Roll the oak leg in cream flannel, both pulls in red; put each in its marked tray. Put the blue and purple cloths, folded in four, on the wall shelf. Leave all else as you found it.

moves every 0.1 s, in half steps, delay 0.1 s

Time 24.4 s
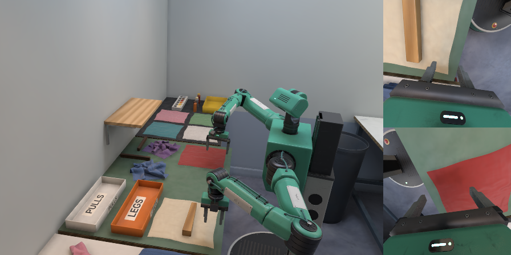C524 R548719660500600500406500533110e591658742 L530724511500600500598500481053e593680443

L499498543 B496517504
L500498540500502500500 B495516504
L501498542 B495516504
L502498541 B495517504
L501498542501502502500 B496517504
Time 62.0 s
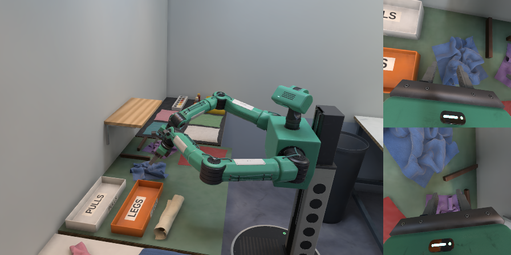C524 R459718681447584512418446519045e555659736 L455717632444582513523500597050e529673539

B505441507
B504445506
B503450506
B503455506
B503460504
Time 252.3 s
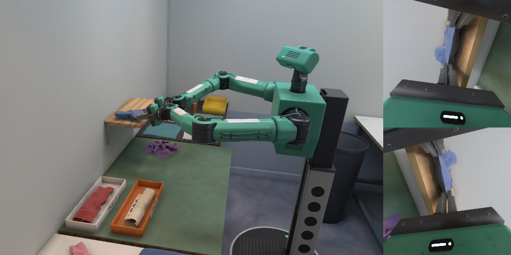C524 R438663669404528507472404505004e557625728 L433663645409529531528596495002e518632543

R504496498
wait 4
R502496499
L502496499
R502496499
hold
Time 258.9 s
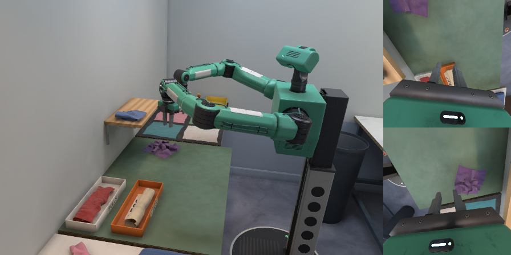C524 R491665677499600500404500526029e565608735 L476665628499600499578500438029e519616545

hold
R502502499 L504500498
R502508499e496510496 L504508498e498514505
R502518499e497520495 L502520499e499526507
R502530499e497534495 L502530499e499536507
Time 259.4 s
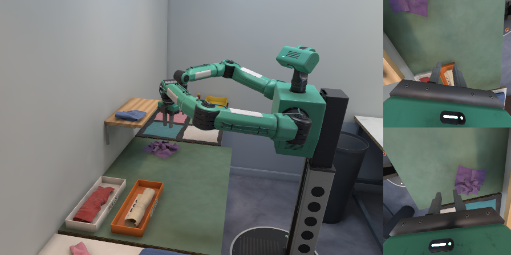C524 R491669677499600500404499526029e565610735 L476669628499600499578500438029e519618545

R502538499e496544496 L502536499e498542505
R503546501e495546498 L502546499e498546505
R504542500e496544497 L502544499e498544505
R504540498e496544496 L504540498e500544504
R502540499e496546496 L504540498e500544504
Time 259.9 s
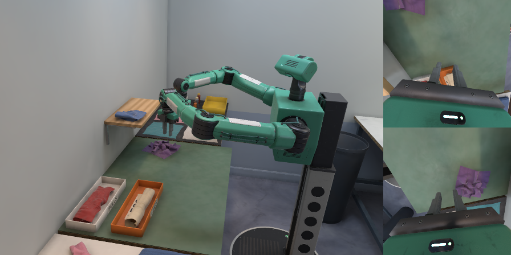C524 R491681677499600500404500526029e565621735 L476681628499600499578500438029e519630545

R502542499e496546496 L502540499e498546505
R502536499e496542496 L502536499e499542507
R502538499e496544496 L504538498e498544505
R502536499e496542496 L502534499e500542504
R504534498e496540496 L502534499e499540507
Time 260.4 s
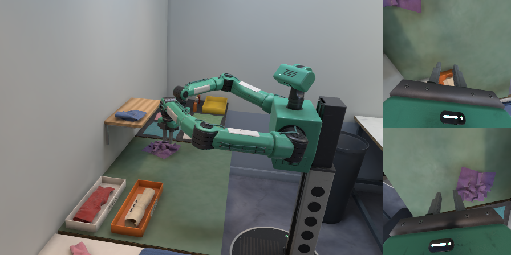C524 R491692677499600500404500526029e565632735 L476692628499600499578500438029e519641545

R504536498e496542496 L502536499e498540505
R502534499e496540496 L502536499e500540504
R502536499e496542496 L502536499e500542504
R502536499e496542496 L504536498e500542504
R502534499e496542496 L504534498e500540504
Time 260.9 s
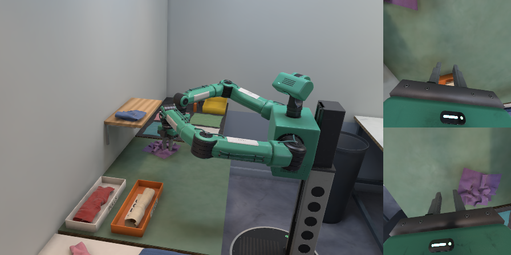C524 R491702677500600500404500526029e565643735 L476702628499600499578500438029e519652545

R502536499e496542496 L502536499e500542504
R502538499e496542496 L502536499e498542505
R502536499e496542497 L502536499e498542505
R502532499e496538497 L502532499e500538504
R504528498e497534495 L502528499e500534504
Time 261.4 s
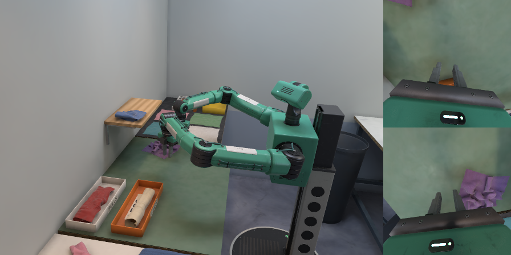C524 R491712677499600500404500526029e565653735 L476712628499600499578500438029e519662545

R504520498e497532495 L502520499e501530506
R502510499 L502510499e501518506
Le500508504
hold
hold
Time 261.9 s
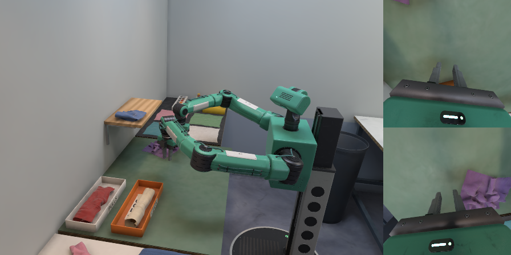C524 R491715677499600500404499526029e565657734 L476715628499600499578500438029e519666545

hold
hold
B500496500
B501486500
R504498503 B502472501
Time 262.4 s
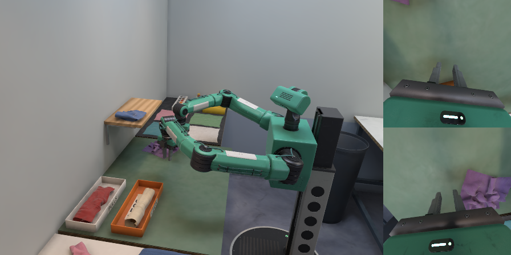C524 R491715678500600500404499526029e565657737 L476715629499600500578500438029e519666548

B503459501
B503449500
B504443500
B504442501
B503446501
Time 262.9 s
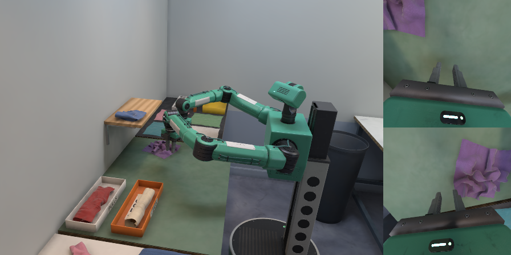C524 R495715710499600500403500526029e569657765 L480715661499600499578500438029e523666575

B503454500
B503463500
B501478500
B500491500
hold
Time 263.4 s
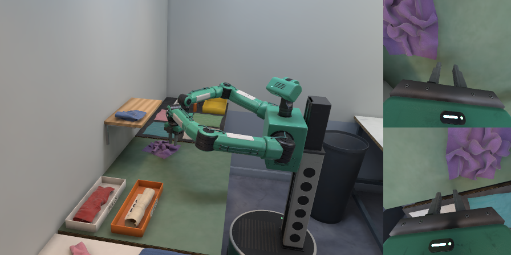C524 R497716724499600499403500526029e571657781 L482715675499600499578500438029e526666591

hold
hold
hold
hold
hold
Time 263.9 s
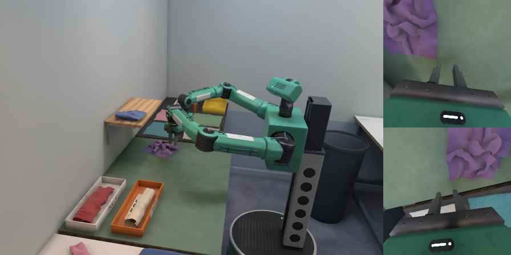C524 R497715723499600500403500526029e571657781 L482715674499600499578500438029e526666592

hold
R494520496 L484520503
R486542494500502500497 L464542509
R480552492 L457552512500498500500
R482548491500502500500 L461548511
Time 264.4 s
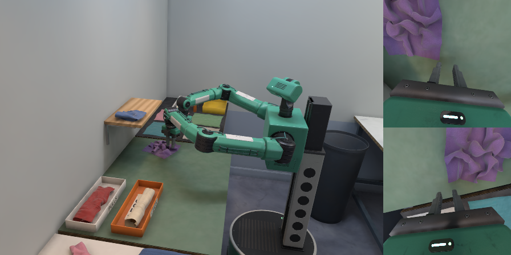C524 R494724722500600500404500527026e568662779 L474724676500600500579500438029e525670596

R488542493 L470542508
R491536495500502500500e486518485 L476538505500498500500
R494534496500502500500 L482532504
R496530497 L490530503
R499526498 L496526502
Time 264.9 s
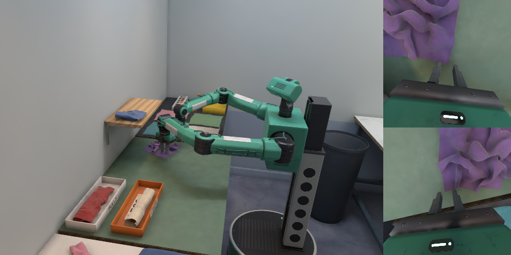C524 R491734721500600500404500528026e566667776 L469734677500600500579499439029e524677602

R502524499 L500522500
R502522499 L502520499e501508506
R502520499 L502520499
R502518499 L501516497
R502516499 L504516498
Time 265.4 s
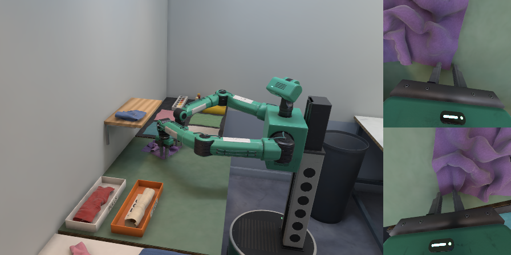C524 R491740721500600500404500528026e565670776 L469740677500600499579500439029e524679603

R502512499 L502512499
R502508499 L502508499
R502504499500502500497
R502502499500502500509 L504502498
L502502499
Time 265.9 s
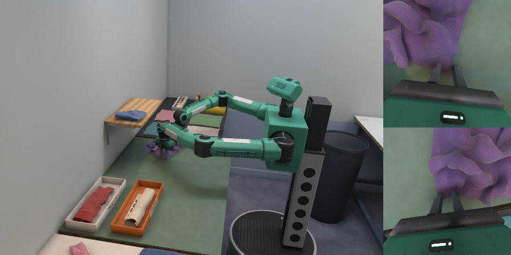C524 R491742721500600500404500529025e565671776 L469742677500600500579500439029e524680603

hold
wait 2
R502502499502498499496 L500502500502500499496
R500502500
R500502500500500500496 L500502500500500500496
R500502500 L498502501
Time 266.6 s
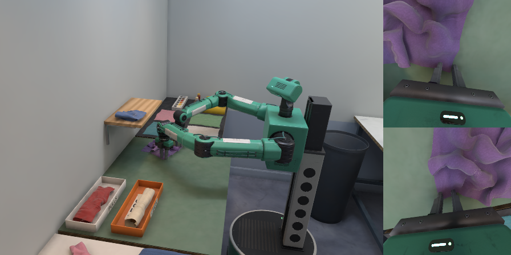C524 R491742721500600500404499529017e565671776 L468742678500600501579501439022e524680603

R498502501499500498496 L498502501500500500496
L498502501
R500502500500500500497 L498502501499500498496
R498502501 L498502501
R498502501502500499497 L499502503500500500496
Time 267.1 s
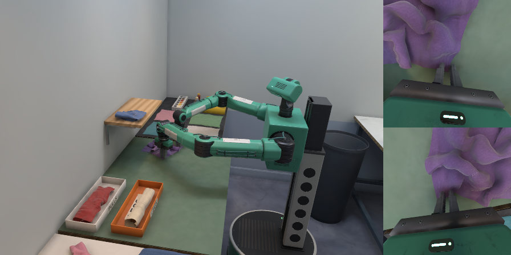C524 R490742721499600500404500529009e565672776 L467742678500600500579500439015e524681605

L499502503
R500502500500500500497 L498502501500500500497
L498502501
R500502500 L499502503500500500497
hold
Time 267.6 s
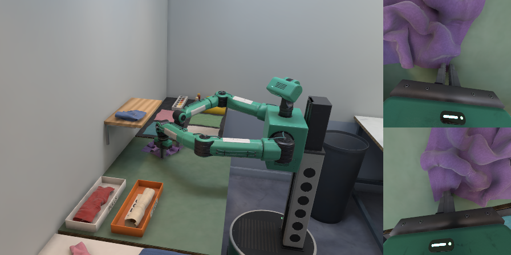C524 R490742721499600500404500529000e564672775 L466742679500600500579500439004e524681606

L502502499500500500497
hold
hold
hold
R504494500500502500510
R504486500500504500500
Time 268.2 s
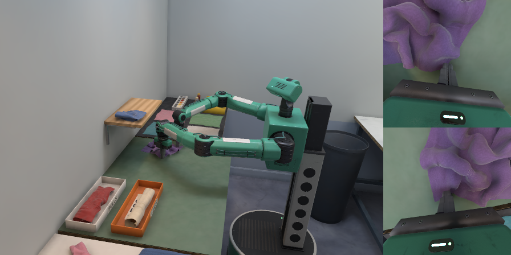C524 R490742721500600500404500529000e565671776 L466742679500600500579500439000e524681606

R504480498502506499500e500488496
R505480497502506499508e499484494
R512488496
R515494495500502500507
R515496495
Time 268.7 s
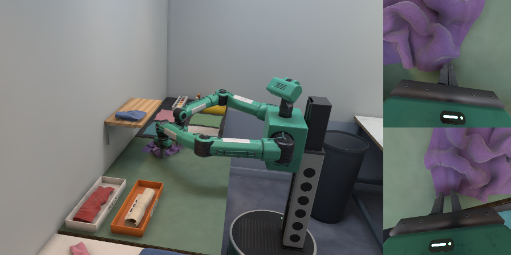C524 R492739720500600501406500533025e565668776 L466742679500600500579500439000e524681606

R515498495500500500508
R516498497
R515500495
R509506496
R504514498
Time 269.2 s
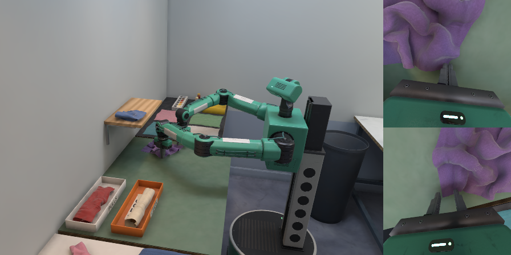C524 R495739719500600500406500533033e566668778 L466742679500600500579500439000e524681606

R502518499
R502516499
R502510499
hold
hold
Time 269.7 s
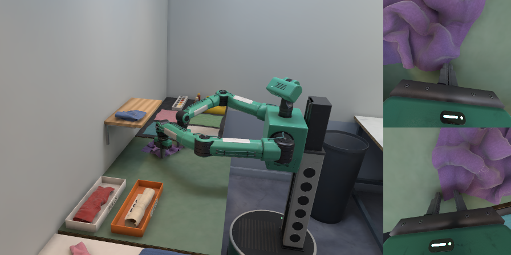C524 R495742720500600500406500533033e566670778 L466742679500600500579500439000e524681606

R500500500500500500495
R498500501
R498502501500500500496
R498500501
R498500501500500500496
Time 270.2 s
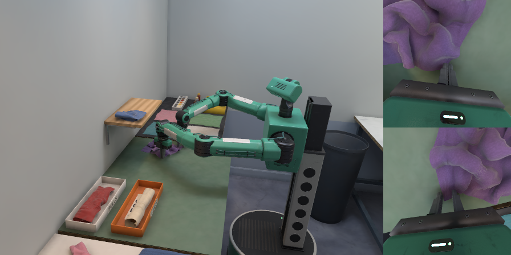C524 R494742720500600500406499533020e566670778 L466742679500600500579501439000e524681606

R496502500
R496500500499500498496
hold
R498502501500500500496
R498502501
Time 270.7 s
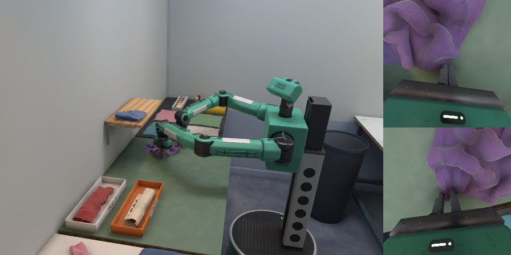C524 R493742720500600500406500533012e566671777 L466742679500600500579500439000e524681606

R498500501500500500497
R496500500
R496500500500500500497
hold
hold
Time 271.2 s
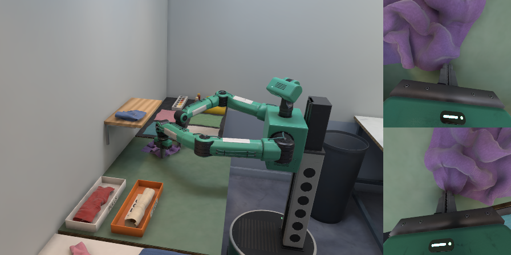C524 R492742720500600500406500533003e565671777 L466742679500600500579501439000e524681606

R500502500
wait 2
R503496501500498500500 L504498498500498500500
R503490501 L507494496
R504486500 L508488494500496500500
R507482496 L512484492
R507482496500498500500 L514484493500498500500
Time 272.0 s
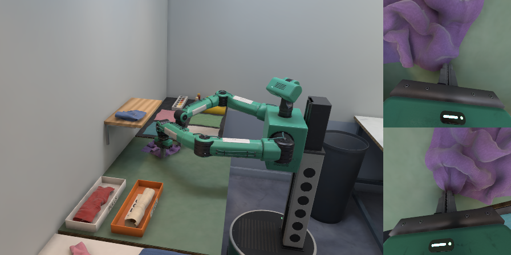C524 R493741721500600500405500532003e566670777 L467740678500600500581501441000e524680603

R508482498e498490496 L514484493500496500500
R510482497500496500500e502486499 L516480492500492500500
R513478496500494500500 L520478490500492500500
R516476497500494500500 L523476489500490500500e498486487
R518476496500494500500 L525476488500490500500e499484485
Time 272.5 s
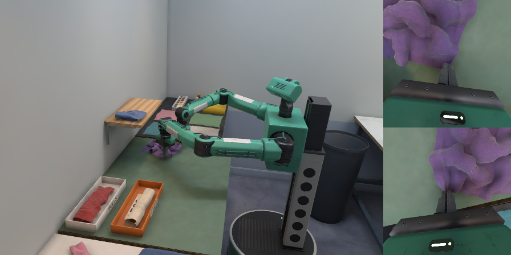C524 R495736720500600500404500529003e567666778 L472736676499600500584501446000e524676598

R522474494500494500500 L530474488500490500500e501486479
R522474494500494500500 L530474488500490500500
R515484495 L519484493
L507494496
L502500499501500497500
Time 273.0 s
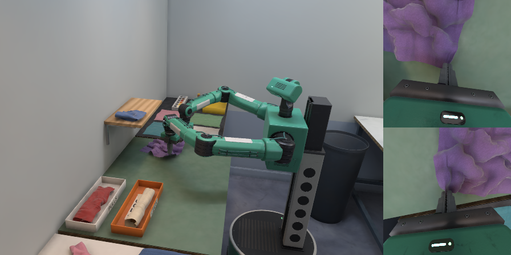C524 R499730719500600500403500525003e569664780 L477730674499600500588501452000e525673593

hold
L502498499500500500500
hold
hold
L502498499
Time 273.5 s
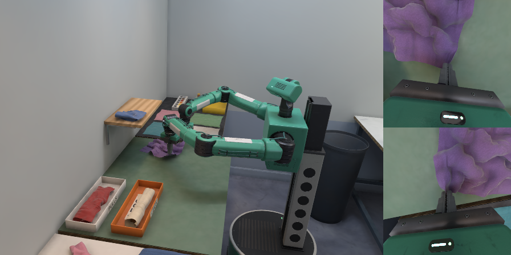C524 R499731719500600500403500525003e569664780 L477731674500600500588500452000e525674593

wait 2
R508482498501496502500 L521480492500490500500
R517464498501494502500 L541464484500482500500
R521456498500492500500 L548456481500480500500
R519458497500492500500 L547458481500480500500
R515462499500492500500 L544462485500480500500e506478475
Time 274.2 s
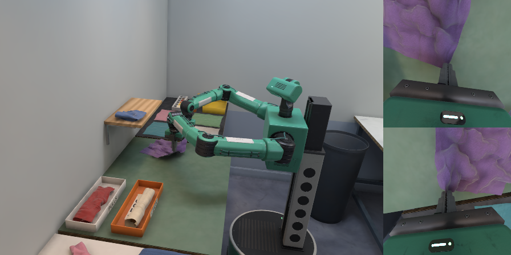C524 R503723718500600500402500519003e571661782 L487722670499600500594501466000e526670585

R514462497500492500500 L544462485500480500500e506476477
R516460497500494500500 L544460485500480500500e507476479
R516460497502494499500 L544458485499482498500
R513460498502492499500 L542460486501482497500
R512462496500492500500e503482496 L542462486502480499500
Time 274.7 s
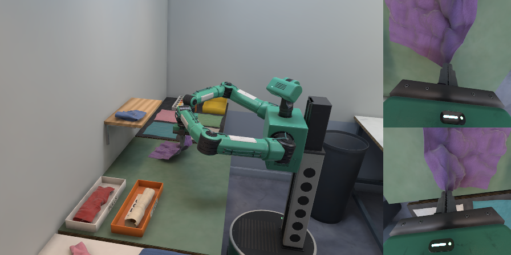C524 R506712718500600501401500513003e573656783 L498712666500600500599500484000e528663578

R511462495500488500500e503482496 L543460488500480500500
R511460495500484500500e503484496 L541460489500484500500
R511462495500484500500 L538462490499484498500
R509462496500484500500 L538462490499484498500
R508462494500484500500 L539462492500484500500
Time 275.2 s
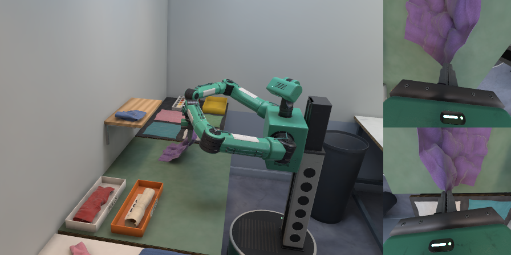C524 R508702717500600500400500499003e574651782 L509701663500600500600500501000e531657574

R508462494500484500500 L539462492500484500500
R508462494500484500500 L538462495500484500500
R508462494500482500500 L538462495500484500500
R508462494500482500500 L539462494499484498500e511472495
R507460492500484500500 L539460494499484498500
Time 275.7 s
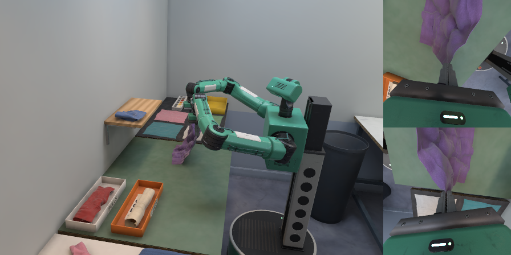C524 R510692715500600500401500483003e575648781 L519691662500600500599501517000e533650571

R507460492500484500500e499484489 L540460496500484500500
R507460492501484502500e502480490 L540458496502482499500
R507458492501482502500e499484489 L542458495502482499500
R509456491500480500500e498486487 L544456494500480500500
R508454489500480500500e497486486 L545456496499480498500
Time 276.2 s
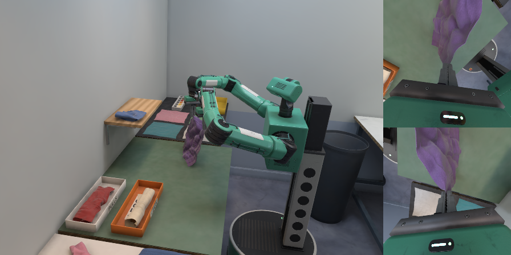C524 R511680713500600500406500466003e575642778 L530680660499600500594501534000e537642569

R509454487500480500500e497484484 L544454498499480498500
R508454485500480500500 L544454498500480500500
R506454486500480500500 L546454498500480500500
R506452486500478500500 L548452498500480500500
R508456485500480500500e501472479 L545454500500482500500
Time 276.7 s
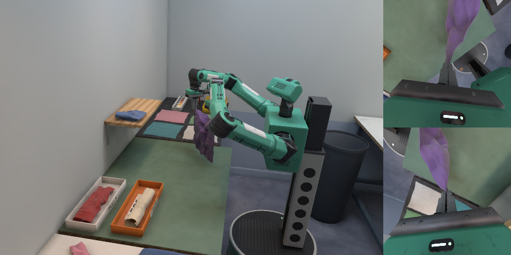C524 R513668709500600500414500449003e574638774 L542668660499600500586501551000e541633570

R506472490e505476487 L529472499
R504488496501496502500 L511490499499496498500
R500500500500498500500
L500500500500500500500
hold
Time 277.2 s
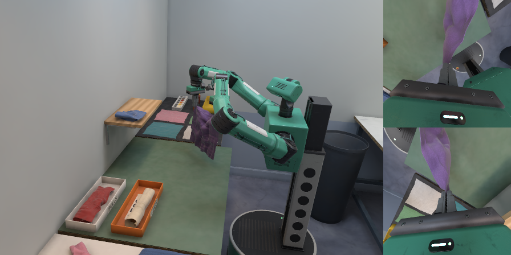C524 R513665708500600500417500444003e575635772 L545664660500600500583500556000e543631570

hold
R504498498
hold
hold
hold
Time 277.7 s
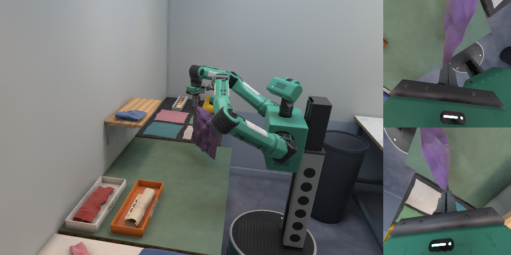C524 R513665708500600500417500444003e575635772 L545664660500600500583500556000e543631570

hold
hold
hold
hold
hold
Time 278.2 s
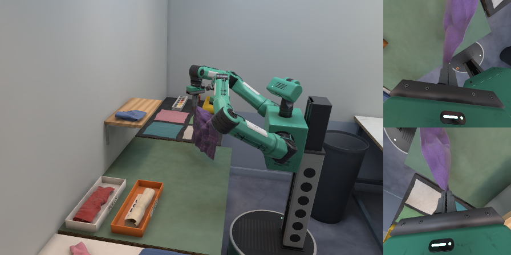C524 R513665708500600500417500444003e575635772 L545664660500600500583500556000e543631570

R512506510 L516502505
R523516520 L529506513
R526520525 L532508515
R521520521 L529508510
R516520514 L523510506
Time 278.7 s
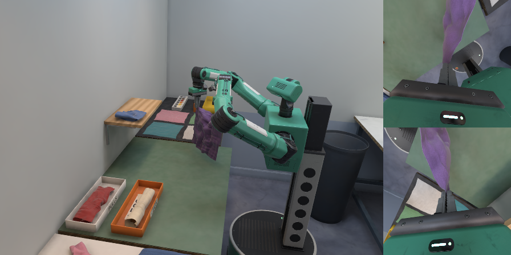C524 R517669712500600500417500444003e578637779 L551666662500600499583501556000e542630572

R512520510 L517512503
R509520509 L512512501
R507518505e504506507 L507512501
R503518501 L504516500
R496520497 L500518496e497508495
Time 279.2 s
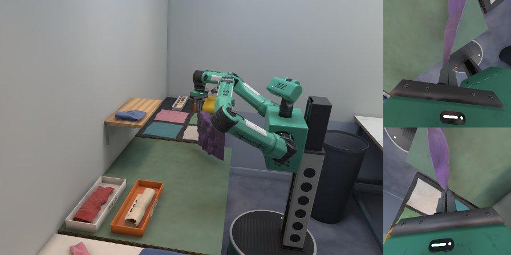C524 R519675714500600500417500444003e580640782 L553670663500600500583501556000e542631573

R490520494 L494518492e496510488
R489520492 L490520489e496514487
R488520490 L488522488
R487520491 L488522488
R484520490 L487520487
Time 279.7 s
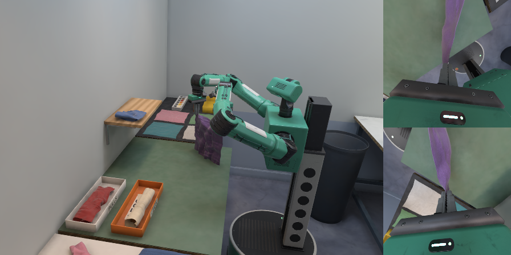C524 R516681712500600500417500444003e577642780 L550676661500600500583500556000e541634570

R483520488 L484520486
R482520486 L482522486
R481520485 L481522485
R480520486 L480520483
R477520485 L479520484
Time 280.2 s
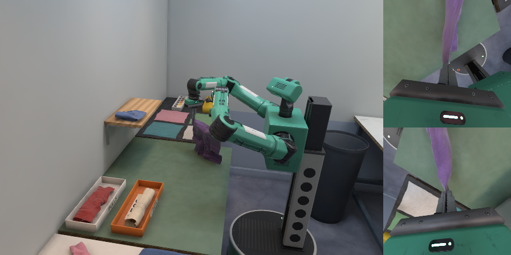C524 R509688708500600500417500444003e572645776 L544683656500600500583500556000e540639565

R479522484 L479520484
R479522484e483506479 L479520484
R479520484 L479522484
R479518484 L480520486
R480520486 L479520484
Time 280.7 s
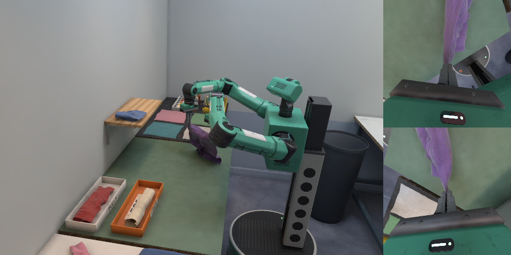C524 R503693704500600500417500444003e568648771 L538689652500600500583500556000e539644560

R480520486 L479522484
R480522486 L479520484
R479520484 L480520486
R479520484 L480520486
R480520486 L477520485e503512487
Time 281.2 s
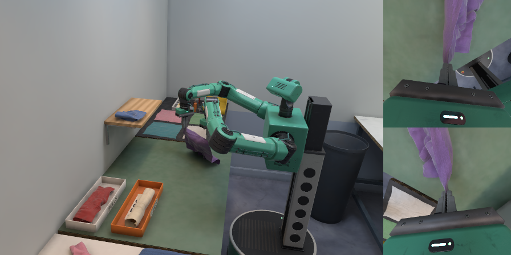C524 R497700700500600500417500444003e563651765 L532695648500600500583500555000e539650556

R479522484 L477520485
R480520486 L480520486
R480520486 L480522486
R480522486 L479522484
R479522484e486510471 L479520484
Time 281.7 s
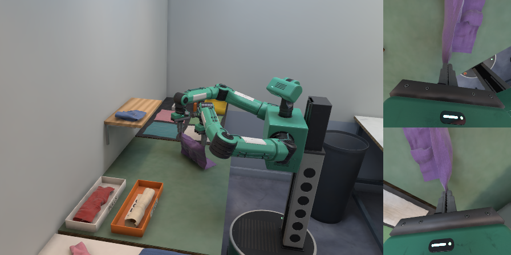C524 R489707695500600500417500444003e559655758 L524702643500600500583500556000e540654552

R480520486 L480520486
R480520486 L480520486
R480520486 L480520486
R480518486 L480518487
R480518487 L480518487
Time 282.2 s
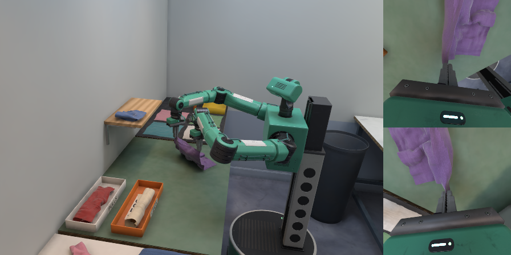C524 R484712691500600500417500444003e555658751 L519707639500600500583500555000e541658549

R483518488 L480518487
R481518489 L480518487
R480516487 L482516486
R482516486 L482516486
R483518488 L483516488
